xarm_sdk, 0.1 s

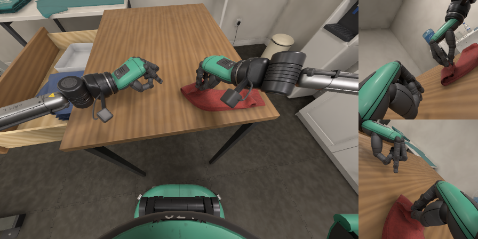R 487 -69 887, 29 23 -93, 73 58 37, 0, tips 15 37 125, 22 50 125, 6 52 127, -13 47 122, -27 49 110. L 500 69 891, 41 -58 -70, -41 57 -71, 0, tips 21 -44 81, 17 -48 125, 6 -44 74, -10 -40 66, -22 -39 60. Base. Head 0 46. Camera 177 0 1185, 51 0 -86, 0 -100 0
right.set_servo_cartesian([486.9, -69.2, 886.6, 158.3, -0.3, 128.6])
right.set_gripper_position(0)
right.move_thumb(15.2, 37.3, 125.5)
right.move_index(21.9, 49.5, 125.4)
right.move_middle(6.2, 52.5, 127.1)
right.move_ring(-12.6, 46.9, 121.9)
right.move_little(-27.3, 49.0, 109.5)
left.set_servo_cartesian([500.1, 68.9, 890.8, -134.6, -0.6, -144.4])
left.set_gripper_position(0)
left.move_thumb(21.1, -44.2, 80.8)
left.move_index(17.5, -48.1, 124.7)
left.move_middle(6.1, -43.8, 74.4)
left.move_ring(-10.0, -39.9, 66.4)
left.move_little(-22.1, -38.7, 59.5)
base.move(0.0, 0.0, 0.0)
head.move(0.1, 45.9)

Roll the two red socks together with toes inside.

right.set_servo_cartesian([479.6, -73.2, 881.0, 151.5, -0.1, 128.6])
right.move_thumb(21.7, 83.3, 98.8)
right.move_index(17.3, 23.7, 112.1)
right.move_middle(4.9, 36.9, 119.0)
right.move_ring(-12.6, 47.7, 121.8)
left.set_servo_cartesian([500.2, 69.0, 890.8, -134.6, -0.6, -144.4])
left.move_thumb(21.1, -44.1, 80.8)
left.move_index(17.5, -47.9, 124.7)
left.move_middle(6.2, -43.1, 74.7)
left.move_ring(-10.0, -40.2, 66.6)
left.move_little(-22.3, -38.4, 59.5)
base.move(0.0, 0.2, 0.0)
head.move(0.1, 45.8)
